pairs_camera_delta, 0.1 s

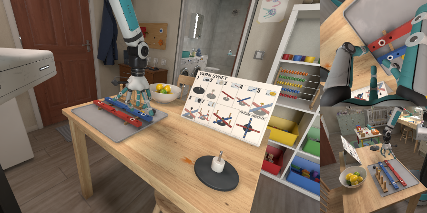R -109 -1 732, -8 92 40, 56 -29 78, 50, tips 0 -33 146, 113 -37 129, 19 27 147, -19 27 146, -111 -36 131. Base. Camera 1175, 8 -91 -40

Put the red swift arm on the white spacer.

position x=-39 y=-14 z=+29 rotation rx=+0.2 ry=+1.3 rz=+0.7 grip=+1 thumb thumb_x=+0 thumb_y=+0 thumb_z=+0 index index_x=-1 index_y=+0 index_z=+0 middle middle_x=+0 middle_y=-1 middle_z=+0 ring ring_x=-1 ring_y=+0 ring_z=+0 little little_x=-3 little_y=-1 little_z=-3
